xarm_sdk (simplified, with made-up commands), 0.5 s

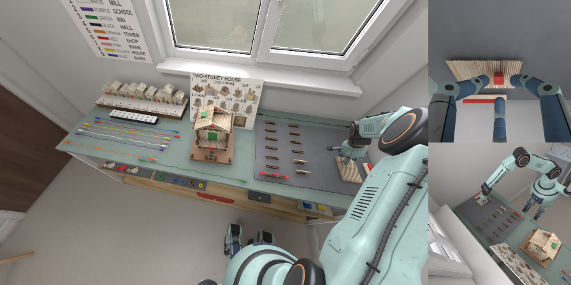R 509 -383 810, 1 -41 -91, 88 -42 21, 38, tips 0 -26 147, 23 13 147, -24 14 147. Base. Camera 42 225 1478, 53 11 -84, 21 -98 0
arm.set_servo_cartesian([509.3, -383.4, 809.6, 167.2, 21.0, 59.7])
arm.set_gripper_position(224)
arm.move_thumb(0.0, -26.5, 146.7)
arm.move_index(23.1, 13.3, 146.6)
arm.move_middle(-23.5, 13.6, 146.9)
base.move(0.0, 0.0, 0.0)

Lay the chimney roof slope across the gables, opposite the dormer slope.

arm.set_servo_cartesian([508.2, -397.6, 786.3, 166.8, 21.4, 59.4])
arm.set_gripper_position(226)
arm.move_thumb(0.0, -26.7, 146.7)
arm.move_index(23.1, 13.3, 146.9)
arm.move_middle(-23.8, 13.7, 147.0)
base.move(0.0, -0.2, 0.0)
